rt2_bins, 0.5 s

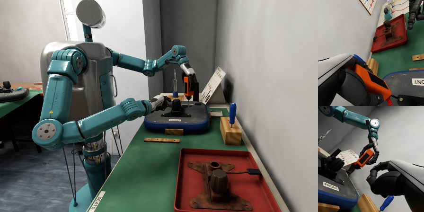R 457 -174 186, 45 49 -74, 50 55 67, 0, tips 33 78 94, 29 110 121, 5 40 64. L 586 36 249, 1 2 -100, -54 84 1, 36, tips 15 -21 124, 21 -72 126, 4 -73 125. Base. Camera 478 -994 492, -6 95 -32, 100 5 -5

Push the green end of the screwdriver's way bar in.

0 128 128 128 128 128 128 255 128 128 128 128 128 128 128 128 128 128 128 122 128 128 128 199 128 128 128 128 128 128 128 128 128 128 128 128
